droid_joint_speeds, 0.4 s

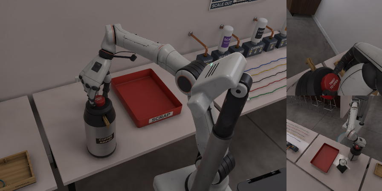R joints -24 23 76 1 106 -141, 511 337 1111, 5 0 -100, -60 80 -3, 29, tips 25 32 177, 21 98 177, 9 64 89, -14 61 80, -31 59 72. Torso joints 504. Base. Camera -403 531 1986, 68 -30 -67, -35 -93 7

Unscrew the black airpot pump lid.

[0.00, -0.03, 0.00, 0.01, 0.00, 0.06, 0.88, 0.005, -0.074, 0.019, -0.010, 0.068, 0.019, 0.000, 0.000, 0.000, 0.000, 0.000, 0.000, 0.000, 0.000, 0.000, 0.000, 0.000, 0.000, 0.000]
